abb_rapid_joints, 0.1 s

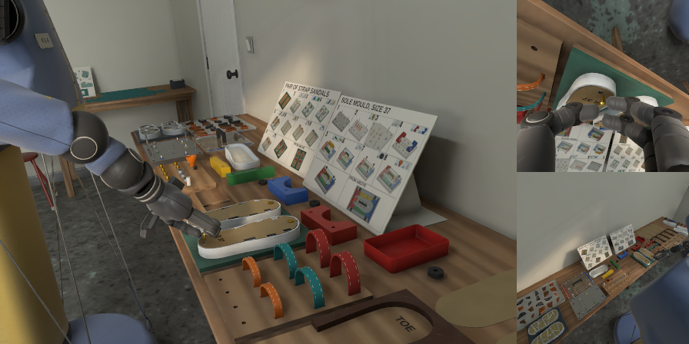R joints 76 93 -110 118 -22 3 -28, 576 -497 49, 47 46 -75, -70 71 0, 6, tips 0 -17 159, 15 14 161, -15 9 159. Torso joints 780. Base. Camera 672 -1405 474, 3 95 -32, 99 -7 -9
MoveAbsJ [76.0,92.9,-110.4,118.0,-21.7,3.4,-27.8], vmax, fine, tool0;
g_MoveTo 5.8;
Set_thumb [0.0,-16.6,158.7];
Set_index [15.2,13.9,160.7];
Set_middle [-15.2,9.5,159.2];
Set_torso [780.2];
Set_base [0.0,0.0,0.0];

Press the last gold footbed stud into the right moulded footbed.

MoveAbsJ [76.0,92.8,-110.4,117.7,-21.7,3.6,-27.8], vmax, fine, tool0;
g_MoveTo 0.0;
Set_thumb [0.0,-13.5,157.2];
Set_index [15.2,9.6,158.6];
Set_middle [-15.2,9.5,159.0];
